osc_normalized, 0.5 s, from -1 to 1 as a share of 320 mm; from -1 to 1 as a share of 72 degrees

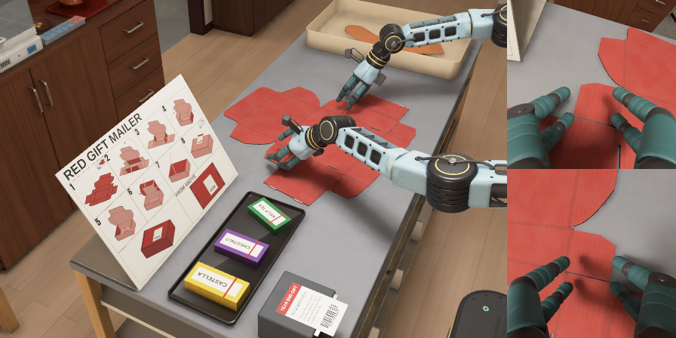R 707 -176 871, 40 23 -89, 0 -97 -25, 50, tips 19 -33 131, 19 33 131, -19 32 131, -19 -33 131. L 773 153 876, 72 -18 -67, 0 -97 26, 50, tips 19 33 131, 19 -33 131, -19 -30 131, -19 33 131. Base. Camera 295 1183 1764, 37 -67 -64, -88 -47 -1

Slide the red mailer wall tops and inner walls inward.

[0.003, 0.000, -0.004, 0.000, 0.001, 0.000, 0.11, 0.000, 0.000, 0.000, 0.000, 0.000, 0.000, 0.000, 0.000, 0.000, 0.000, 0.000, 0.000, 0.004, 0.001, -0.004, 0.000, 0.001, 0.000, 0.10, 0.000, 0.000, 0.000, 0.000, 0.000, 0.000, 0.000, -0.002, 0.000, 0.000, 0.000, 0.000, -0.050, 0.019, 0.000]
